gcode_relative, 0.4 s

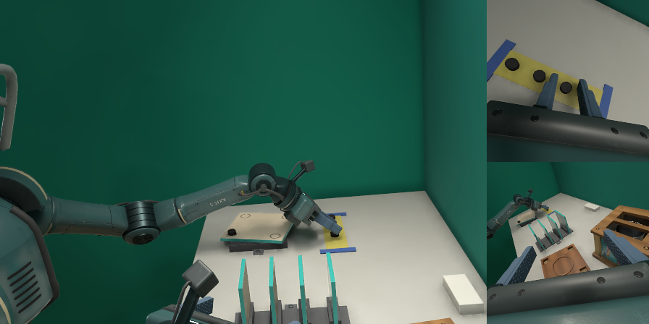R 435 -337 232, 63 72 -29, 74 -67 -5, 110. L 745 296 29, 74 -3 -67, -2 -100 3, 32. Base. Camera 358 -950 625, 15 94 -31, 98 -19 -11

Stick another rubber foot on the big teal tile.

T2 G91 G1 X1.0 Y0.0 Z-7.8 A0.0 B0.1 C-0.5 S32.1
